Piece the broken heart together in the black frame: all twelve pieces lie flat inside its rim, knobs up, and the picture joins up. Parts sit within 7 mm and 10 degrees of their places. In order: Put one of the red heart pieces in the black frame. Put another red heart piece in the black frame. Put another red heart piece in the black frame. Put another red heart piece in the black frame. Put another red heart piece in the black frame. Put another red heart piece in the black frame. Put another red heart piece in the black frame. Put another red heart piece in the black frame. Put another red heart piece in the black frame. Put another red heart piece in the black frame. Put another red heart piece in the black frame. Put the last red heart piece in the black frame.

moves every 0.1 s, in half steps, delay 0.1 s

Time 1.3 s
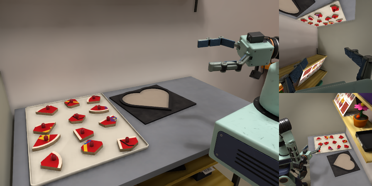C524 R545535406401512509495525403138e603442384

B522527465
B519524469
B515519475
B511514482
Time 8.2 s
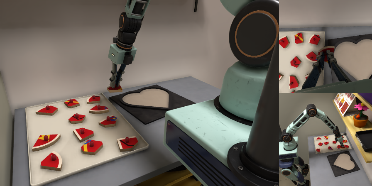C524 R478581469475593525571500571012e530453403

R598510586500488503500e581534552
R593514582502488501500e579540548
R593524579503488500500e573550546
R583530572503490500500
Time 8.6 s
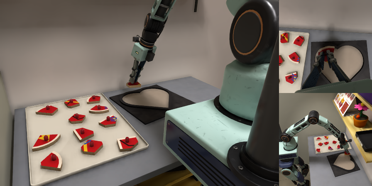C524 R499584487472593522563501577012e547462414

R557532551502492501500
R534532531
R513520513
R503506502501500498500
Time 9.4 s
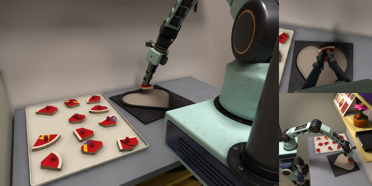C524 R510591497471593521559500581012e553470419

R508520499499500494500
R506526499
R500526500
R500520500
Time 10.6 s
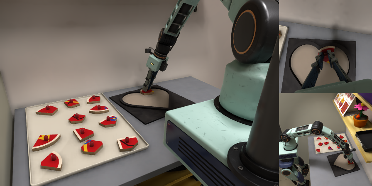C524 R511599497473594521559499581025e551475421

R500498500500500500508
R500488500
R498476499
R482460494500498500500
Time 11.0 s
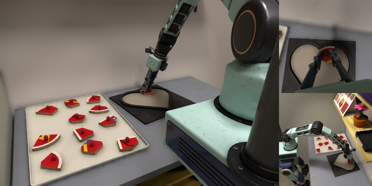C524 R511597497473594521559499581033e551473420

R460450487500496500500
R430448476500492500500
R407458466500490500500
R394470461499490502500
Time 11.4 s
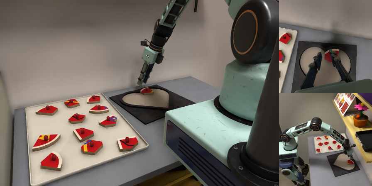C524 R497586492472594520555499584033e544466416

R388478459499490502500
R388488459499488502500
R387494460500488503500
R385502459500488503500
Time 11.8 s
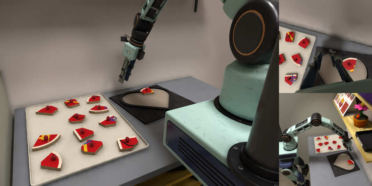C524 R473583483469593517548500588033e532465413

R388510459502488501500
R395522462502490501500
R406534465499492502500
R439538478499494502500
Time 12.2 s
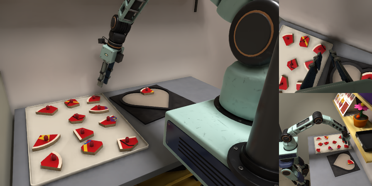C524 R449587474467593515541500591033e518471411

R469536488
R490520497
hold
hold
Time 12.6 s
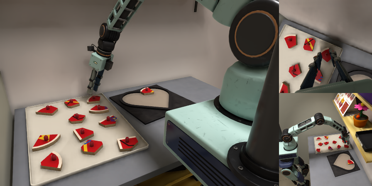C524 R445592473467593514540500592033e515475411

hold
R503514500503498500500
R504528501
R504534501
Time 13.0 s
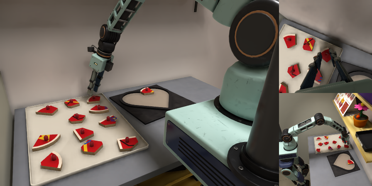C524 R446595473467593515539499592033e515476412

R503530502500502500492
R502522501
R500512500500500500477
hold
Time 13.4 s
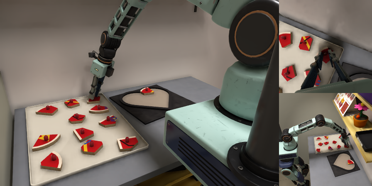C524 R446600473467593515539499592014e514480413

hold
hold
R500498500
R500488500
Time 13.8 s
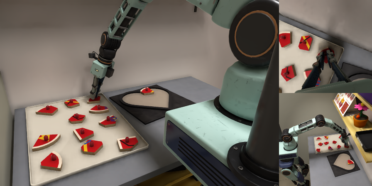C524 R446600473467593515539499592013e514479413

R502474501
R510456503500508500500
R526442505500520500500
R554440512501538498500
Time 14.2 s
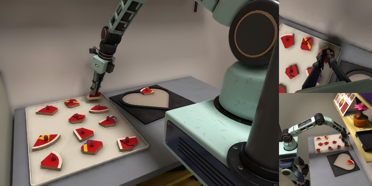C524 R450589474468593519549499587013e516472410

R577450519500552497500
R585464520498560499500
R588476523498564499500
R590488524501564498500
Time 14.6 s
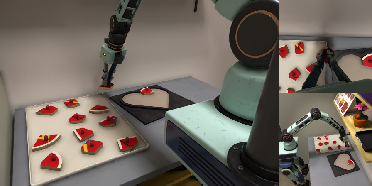C524 R469582479479593531582500557013e515460401

R587496524501562498500
R587504524500564497500
R587512524500564497500
R583526524500560497500
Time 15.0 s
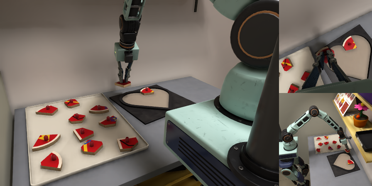C524 R488583484496593537599500512013e508459396

R575538520501554498500
R550542513501536498500
R528538506501520498500
R510522503
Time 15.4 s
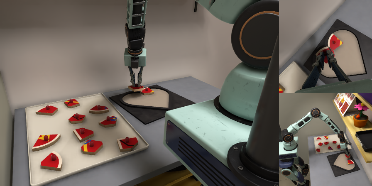C524 R497591487505593537599499489013e503467398

hold
hold
hold
R494506498499500502500
R491514498
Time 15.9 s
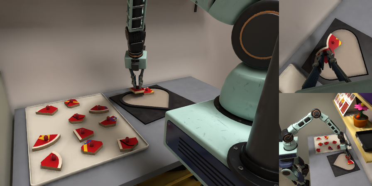C524 R497592487505593537599500489013e503468398

R494520498500500503500
R497520500
R502518501
R500516503
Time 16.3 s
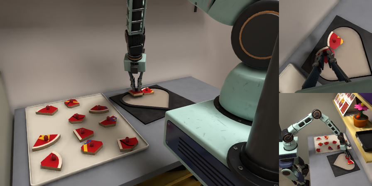C524 R496596487504593537599501489013e503470400

R502512504
R502508504
R500504503
R500502500500500500512
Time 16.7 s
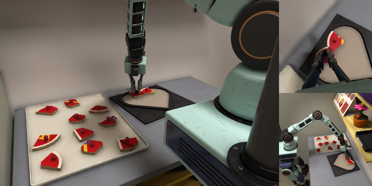C524 R496598488504593537599501489013e503472401

hold
hold
hold
R500500500500500500508
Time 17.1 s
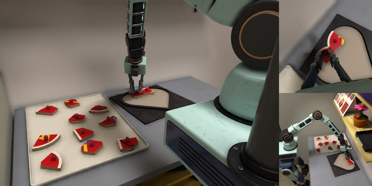C524 R496598487503593537599501489025e503472401

R500490500
R498476499
R487456487500490500500
R471446472498478499500
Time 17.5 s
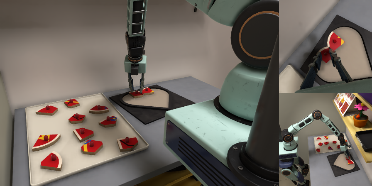C524 R496595487503593537599501490033e504467399

R447446451498460499500
R427454431498444499500
R418468419499436502500
R414480416499434502500
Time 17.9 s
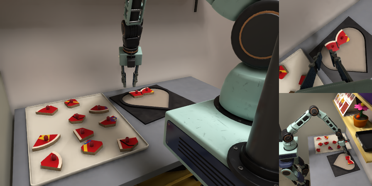C524 R484584475492593536597500523033e510455393

R412492417497434500500
R411504419497434500500
R417520424497436500500
R427532431497444500500
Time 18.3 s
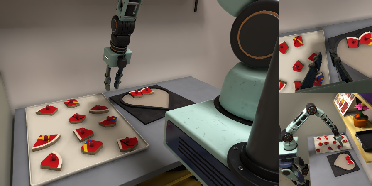C524 R463585455475594525570499571033e515452394

R450540454499462502500
R474540478499482502500
R493526492499494502500
hold
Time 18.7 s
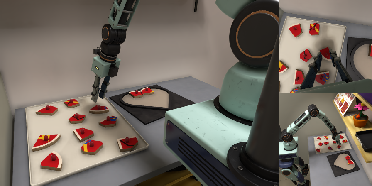C524 R456592448471594520556500583033e514457398

R500500500500500500500
hold
R500500500
hold
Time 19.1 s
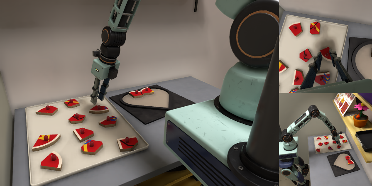C524 R455592448471594520556500583033e514457398

hold
R503514500
R504528501
R504534501501500498500
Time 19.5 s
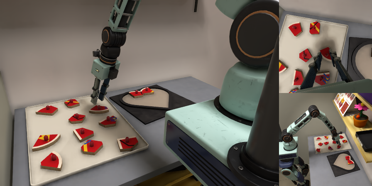C524 R456595448471594520556500583033e513459400

R503530500501500498492
R501520498
R502512501500500500474
R500506500
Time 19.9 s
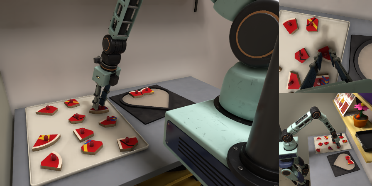C524 R457600448472594520556499583021e512462401

hold
hold
R500498500
R500490500
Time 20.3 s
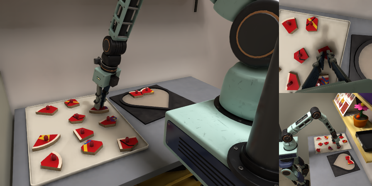C524 R456600448472594520556499583013e512462401

R502474501
R509454505500506500500
R523438513500516500500
R552434528500532500500
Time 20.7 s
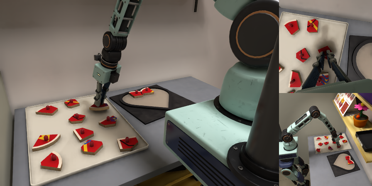C524 R459591449473594522560499580013e514455397

R581442542498550499500
R597462552498560499500
R600486554501562498500
R595516550501560498500
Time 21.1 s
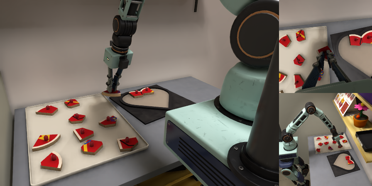C524 R476582458482594529585500553013e516448391

R584536545501554498500
R557546531501536498500
R527542514501516498500
R510526503501506498500
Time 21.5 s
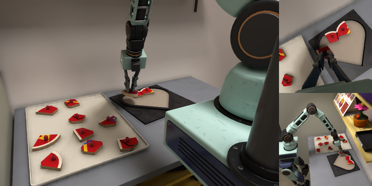C524 R491590467493594534598500522013e511454394

hold
hold
hold
R497508500
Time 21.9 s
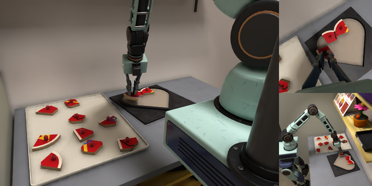C524 R492592467493594535598499521013e510455394

R496516499
R497520500
R498522499500500503500
R498520499
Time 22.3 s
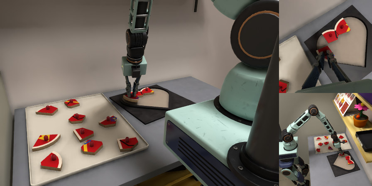C524 R491595467493594535598499521013e510458396

R498516499
R500512497
R500508497
R498504499
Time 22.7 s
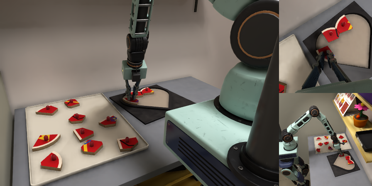C524 R491598466492593535598500521013e510459398

R498502499498500499512
hold
hold
hold
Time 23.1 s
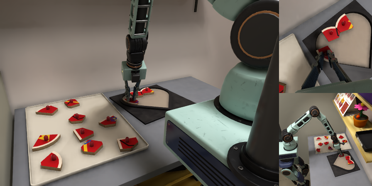C524 R490599466493594534598500521025e509460397

R502498501502500501508
R500488500
R500474497500500500500
R492460481498504499500
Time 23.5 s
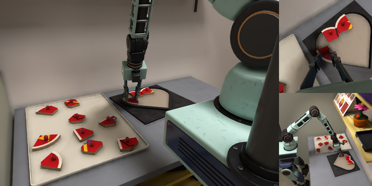C524 R490596466492593535598500521033e510458396

R485452458498510499500
R472452425501518498500
R465460402501524498500
R457470389500526497500
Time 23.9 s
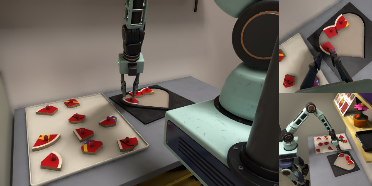C524 R486587454495594535599500512033e501450378

R457480389498526499500
R458486387498528499500
R458490384500528497500
R457496386500526497500
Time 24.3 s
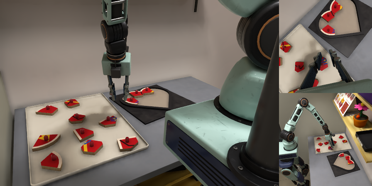C524 R477583429502594534600501491033e490449350

R456502387498526499500e467526373
R457508386500528500500e474532376
R455514385500528500500e484536387
R459524393498526499500e487542402
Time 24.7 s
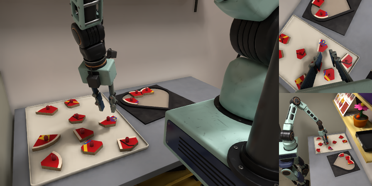C524 R467584404509594533596501471033e485455324

R462532405498522499500
R476538433500516500500
R487536465499508502500
R495522486
